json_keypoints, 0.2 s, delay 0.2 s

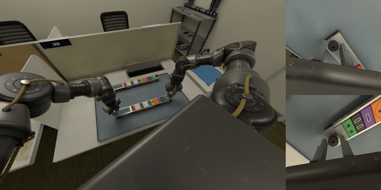R 357 -505 66, 0 0 -100, 60 80 0, 33. L 482 -71 65, 1 0 -100, 40 -92 0, 34. Base. Head -36 53. Camera 110 -44 687, 49 -36 -80, -59 -81 0
{"right": {"points": [357.0, -505.5, 185.6, 341.1, -526.5, 65.6, 372.9, -483.8, 65.7]}, "left": {"points": [481.4, -71.5, 185.0, 493.2, -96.3, 65.0, 471.3, -46.6, 64.9]}, "base": [0.0, 0.0, 0.000], "head": [-0.631, 0.922]}

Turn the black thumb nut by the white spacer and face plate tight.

{"right": {"points": [356.0, -505.2, 184.8, 346.8, -529.9, 64.8, 365.2, -479.8, 64.9]}, "left": {"points": [482.5, -71.9, 185.0, 499.9, -91.4, 64.9, 465.2, -50.8, 65.2]}}
